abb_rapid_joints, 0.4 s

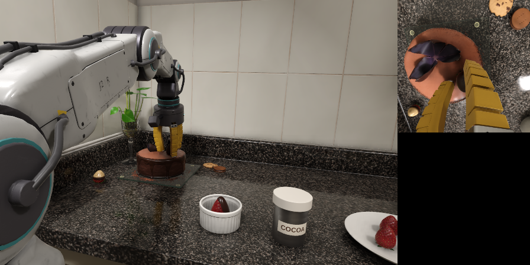R joints -9 65 37 67 0, 685 95 83, 19 3 -98, 15 -99 0, 38. Torso joints 542. Camera -41 -199 297, 94 27 -19, 28 -96 3
MoveAbsJ [-8.6,64.5,37.1,67.3,0.1], vmax, fine, tool0;
g_MoveTo 37.8;
Set_torso [542.3];

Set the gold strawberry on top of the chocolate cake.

MoveAbsJ [-8.6,63.7,37.6,67.6,0.1], vmax, fine, tool0;
g_MoveTo 36.7;
